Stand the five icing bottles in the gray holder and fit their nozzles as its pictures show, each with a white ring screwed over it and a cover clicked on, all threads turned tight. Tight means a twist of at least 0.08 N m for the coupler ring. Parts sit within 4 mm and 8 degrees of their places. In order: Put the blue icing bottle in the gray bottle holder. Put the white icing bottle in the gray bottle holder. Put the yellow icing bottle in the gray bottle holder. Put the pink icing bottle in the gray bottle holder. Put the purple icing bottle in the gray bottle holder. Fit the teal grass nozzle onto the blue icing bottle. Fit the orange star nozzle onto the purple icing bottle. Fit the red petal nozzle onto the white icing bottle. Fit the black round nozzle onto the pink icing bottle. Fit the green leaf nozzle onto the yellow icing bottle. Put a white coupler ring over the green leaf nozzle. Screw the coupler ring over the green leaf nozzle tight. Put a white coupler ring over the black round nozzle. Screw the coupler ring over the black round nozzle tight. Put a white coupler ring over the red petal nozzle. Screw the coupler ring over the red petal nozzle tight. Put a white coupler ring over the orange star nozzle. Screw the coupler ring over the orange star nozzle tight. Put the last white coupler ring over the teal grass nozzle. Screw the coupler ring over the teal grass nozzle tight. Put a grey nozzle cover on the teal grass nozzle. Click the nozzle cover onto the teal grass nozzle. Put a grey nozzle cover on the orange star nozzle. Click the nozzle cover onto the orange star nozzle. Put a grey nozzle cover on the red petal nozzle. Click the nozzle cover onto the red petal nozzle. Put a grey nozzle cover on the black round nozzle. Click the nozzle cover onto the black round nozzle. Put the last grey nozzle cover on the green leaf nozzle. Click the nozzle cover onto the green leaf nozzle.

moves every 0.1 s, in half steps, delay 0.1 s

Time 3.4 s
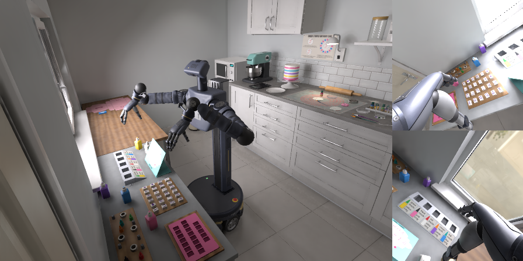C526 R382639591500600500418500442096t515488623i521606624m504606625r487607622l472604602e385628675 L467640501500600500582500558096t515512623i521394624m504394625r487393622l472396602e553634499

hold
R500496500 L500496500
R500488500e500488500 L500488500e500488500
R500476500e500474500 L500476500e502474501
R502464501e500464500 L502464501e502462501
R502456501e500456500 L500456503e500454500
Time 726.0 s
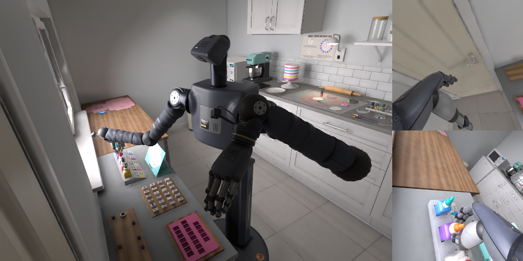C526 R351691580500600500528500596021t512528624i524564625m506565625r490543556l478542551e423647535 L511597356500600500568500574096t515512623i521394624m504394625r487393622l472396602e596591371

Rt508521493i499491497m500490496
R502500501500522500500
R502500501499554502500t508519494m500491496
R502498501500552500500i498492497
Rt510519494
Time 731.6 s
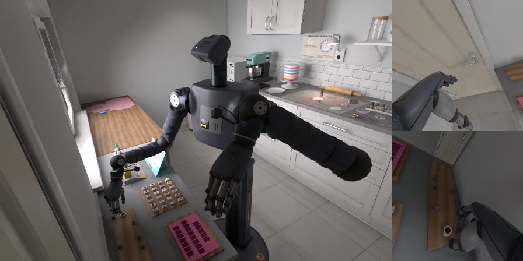C526 R392698454500600501489501401047t515515625i524577626m507578625r490540566l479539560e442658539 L511597356500600500568500574096t515512623i521394624m504394625r487393622l472396602e596591371

Re494494508
R500500500e478484521
Re468474529
Re466472529
hold
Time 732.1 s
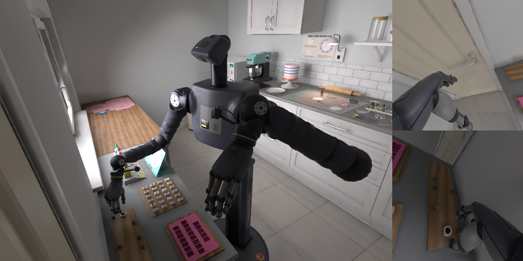C526 R392698454500600501489501401047t515515625i524577626m507578625r490540566l479539560e437655542 L511597355500600500568500574096t515512623i521394624m504394625r487393622l472396602e596591371

hold
hold
hold
hold
R502522501t500502500i500497500m500499500
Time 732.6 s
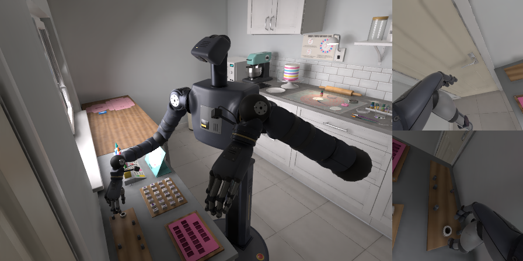C526 R392698454500600500489500401047t515515625i524577626m507578625r490540566l479539560e435653544 L511597355500600500568500574096t515512623i521394624m504394625r487393622l472396602e596591371

R502542501498500499500t500506500i500494500m500495500
R503546499i500494500
R500540500t500505500i500494500m500495500
R500530500t500505500i500494500m500495500
R500520500t500505500i500494500m500495500
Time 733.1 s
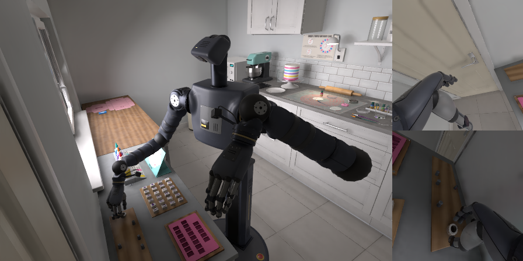C526 R392707454500600500489500401036t515521625i524571626m507573625r490540566l479539560e437655543 L511597356500600500568500574096t515512623i521394624m504394625r487393622l472396602e596591371

R500510500t500505499i500493499m500495500
Rt500506499i500493499m500495500
Rt500505500i500494500m500495500
Rt500499500i499500500m500495500
Rt501505499i499498499m500499499l500500499
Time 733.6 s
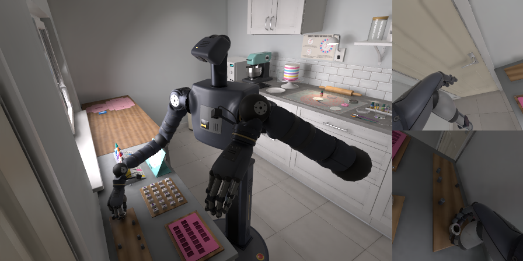C526 R392710454500600500489500401024t515526625i525563626m507566626r490540566l479539560e438655542 L511597356500600500568500574096t515512623i521394624m504394625r487393622l472396602e596591371

R500498500t501511497i499496498m499497498r500500497l500500498
R500484500500504500500t501513497l501500497
R499466502500508500500t501511498r500500497
R496450514500512500500i499494499m500496499r500500497l501501497
R492438527500516500500m500495499r500500497
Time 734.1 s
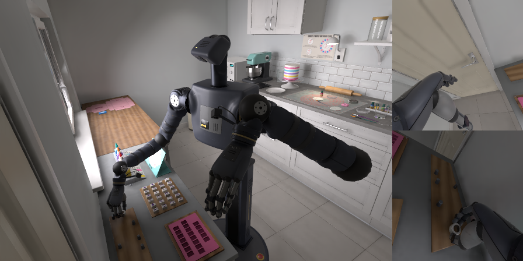C526 R392706454500600500486500401023t515527624i524564625m506566625r490540563l479539557e438655543 L511597355500600500568500574096t515512623i521394624m504394625r487393622l472396602e596591371

R483442554500518500500t500510498r500500497l500500498
R473450578500518500500t500511497m500495498r500500497l500500498
R468458589500518500500t501512497i499493498m500495498l500500498
R466462592501518498500t501514496m500494497r500501497l500501498
R468464593501518498500i498492497l500501498
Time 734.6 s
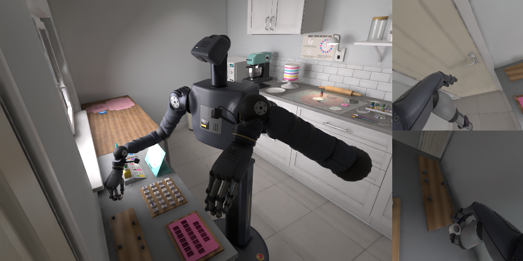C526 R387693468500600499471499404022t515527624i524563626m506565625r490540559l479539554e439649558 L511597355500600500568500574096t515512623i521394624m504394625r487393622l472396602e596591371

R468464593502516501500e520472554
R468466593502516501500m500494498r499501499l500501499
R468466593500518500500t502515496i499493498l500501499
R466466592500518500500
R466466594501518498500r500502499
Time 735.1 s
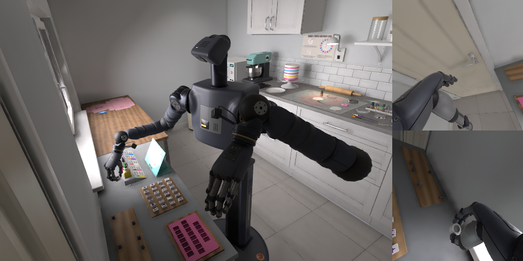C526 R378682496500600499454499411022t514527624i524563625m506565625r490541557l478541551e444641573 L511597356500600500568500574096t515512623i521394624m504394625r487393622l472396602e596591371

R467472597503518499500
R467478597502518501500
R467484597500518500500
R466490599500516500500
R466496599502516501500
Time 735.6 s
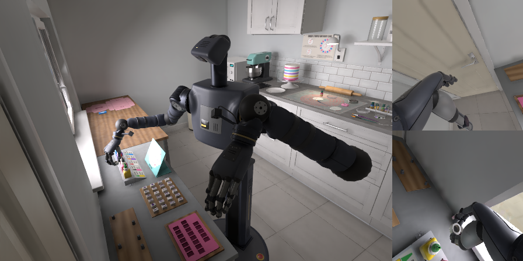C526 R368674523500600499439499421022t515527624i524563625m506565625r490543556l478542551e450636581 L511597356500600500568500574096t515512623i521394624m504394625r487393622l472396602e596591371

R466500599503518499500
R466500599501518498500
R464498598500518500500
R464498598502518501500
R466498599502518501500
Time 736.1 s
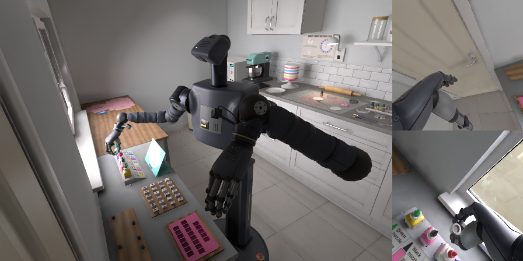C526 R358674551500600499427500432022t515527624i524563625m506565625r490543556l478542551e451633584 L511597356500600500568500574096t515512623i521394624m504394625r487393622l472396602e596591371

R466500599502518501500
R466500599502518501500
R466498599502518501500
R466498599502518501500
R467502590502516501500
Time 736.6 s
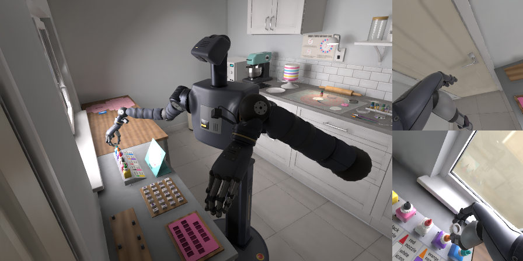C526 R349673579500600499416500445022t515527624i524563625m506565625r490543556l478542551e445629584 L511597356500600500568500574096t515512623i521394624m504394625r487393622l472396602e596591371

R472508579502516501500
R481516555500514500500
R489518530500510500500
R494512513502506501500
hold
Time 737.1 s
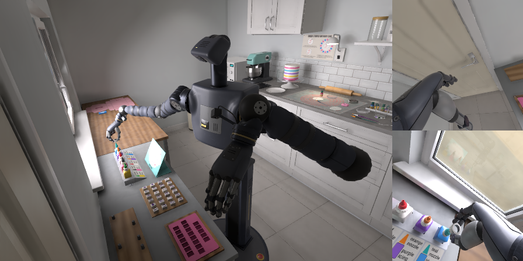C526 R342676597500600499410499457022t515527624i524563625m506565625r490543556l478542551e436624582 L511597356500600500568500574096t515512623i521394624m504394625r487393622l472396602e596591371

hold
hold
R499508497
R497518497
R497526497
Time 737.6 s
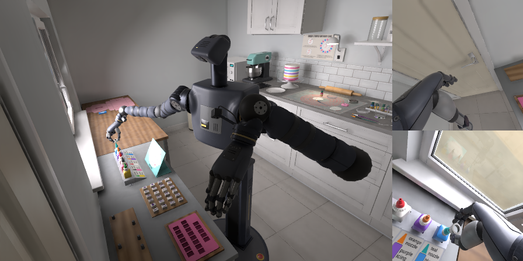C526 R342677597500600500409500458022t515527624i524563625m506565625r490543556l478542551e436624582 L511597356500600500568500574096t515512623i521394624m504394625r487393622l472396602e596591371

R499530497
R501530498
R500526500
R500520500
R500516500
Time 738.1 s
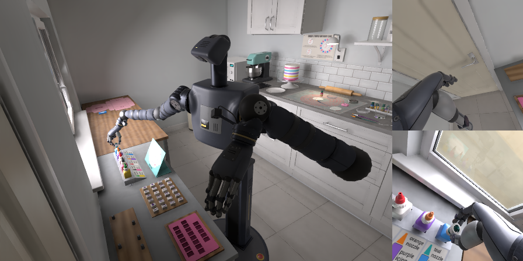C526 R342685597500600499409500458022t515527624i524563625m506565625r490543556l478542551e434626579 L511597356500600500568500574096t515512623i521394624m504394625r487393622l472396602e596591371

R500514500
R500512500
R500510500
R500506500500502500500
R500504500500516500500
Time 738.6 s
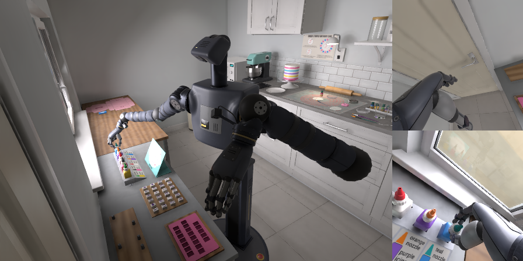C526 R342689597500600500409500458022t515527624i524563625m506565625r490543556l478542551e433627578 L511597356500600500568500574096t515512623i521394624m504394625r487393622l472396602e596591371

R500502500501532498500
R500502500501552498500
R501504498500568500500e546532505
R501502498500574500500e533550479
R498502499500578500500
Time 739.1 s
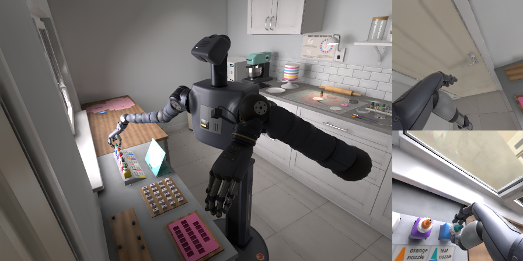C526 R342689597500600500400500494022t514527624i524563625m506565625r490543556l478542551e441632580 L511597356500600500568500574096t515512623i521394624m504394625r487393622l472396602e596591371

R497502501502584501500e499540462
R498502499501594498500
R498502499501602498500
R497502501501608498500
R499502502501606498500
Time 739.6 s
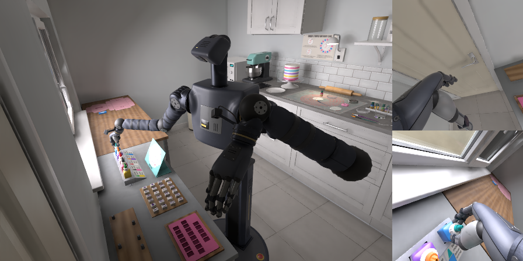C526 R341689597500600499423501563022t514527624i524563625m506566625r490543556l478542551e439642568 L511597356500600500568500574096t515512623i521394624m504394625r487393622l472396602e596591371

R500502500503592499500
R500500500503572499500
R502500501501540498500
R502500501499514497500
Rt503512497m500495499
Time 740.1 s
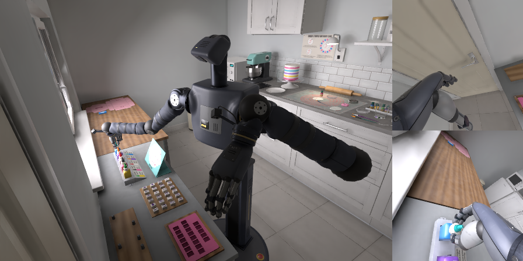C526 R341689597500600501495499600022t514527624i524563625m506566625r490543556l478542551e422638555 L511597355500600500568500574096t515512623i521394624m504394625r487393622l472396602e596591371

R500500500500500500500t503510498i499494498m500496499
Rt502507499i499496499m500497500
R501500498500498500500t500502500i500499500m500499500
R503502499500496500500t500499500i500501500m500501500
R503502499500492500500t500498500i500502500m500502500
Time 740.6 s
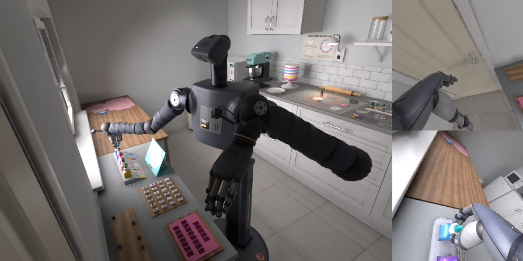C526 R341689597500600500496500600023t514526625i524564626m506566626r490543556l478542551e422638555 L511597356500600500568500574096t515512623i521394624m504394625r487393622l472396602e596591371

R503502499498482499500t500497500i500503500m500504500
R503502499498452499500t500496500i500505500m500505500
R502500501500424500500i500507500r500499502l500499501e568524549
R501498503500404500500r500498506l501498505
R501498503499396502500i499503500r500498505l500498504
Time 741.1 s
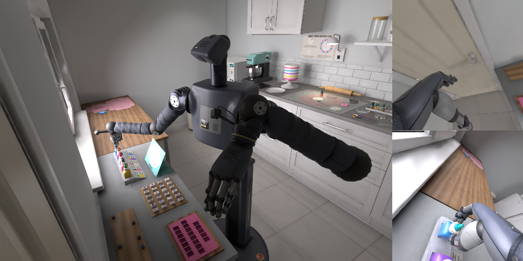C526 R341690597500600500469500595032t514523625i524568626m506571626r490543556l478542551e432642561 L511597355500600500568500574096t515512623i521394624m504394625r487393622l472396602e596591371

R502498501499398502500i499500500r500498504
R500498500499404502500t501500500r500498503l501499503
R497498501499410502500r500499503l501499503
R497500501500416500500
R497498501498418499500r500500502l500500502
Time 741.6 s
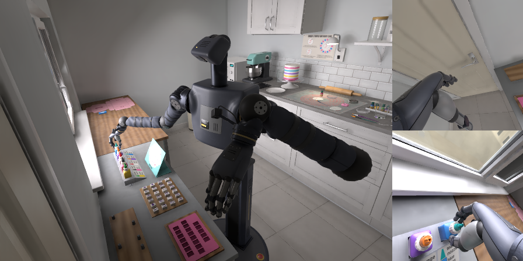C526 R342690597501600500405501531035t515521625i523572626m506572626r490539563l479539556e443638576 L511597356500600500568500574096t515512623i521394624m504394625r487393622l472396602e596591371

R499498502497420501500r500500502
R499498502499426502500
R498498499499454502500r500501501l500501501
hold
hold
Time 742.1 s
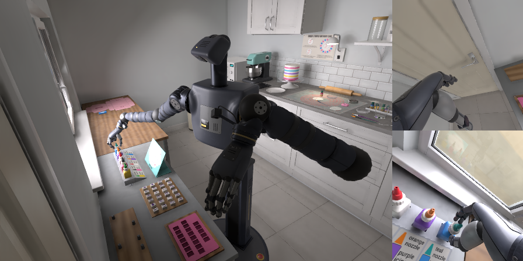C526 R341689597500600500409500459035t515521625i523572626m506572626r490540566l479539559e432627577 L511597356500600500568500574096t515512623i521394624m504394625r487393622l472396602e596591371

hold
hold
hold
R500502500
hold
